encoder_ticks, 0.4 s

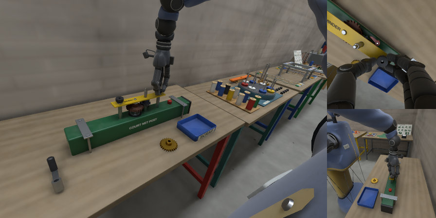R joints 139 36 -137 118 -60 27 -141, 679 -247 181, 0 -1 -100, 56 -83 0, 22, tips 0 -24 176, 15 22 178, -15 20 177. Torso joints 562. Camera 152 163 472, 65 -56 -51, -60 -79 11
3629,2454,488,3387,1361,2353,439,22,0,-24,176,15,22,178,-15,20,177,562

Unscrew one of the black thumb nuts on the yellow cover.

3605,2472,530,3381,1320,2349,812,31,0,-27,176,15,26,178,-15,25,177,561
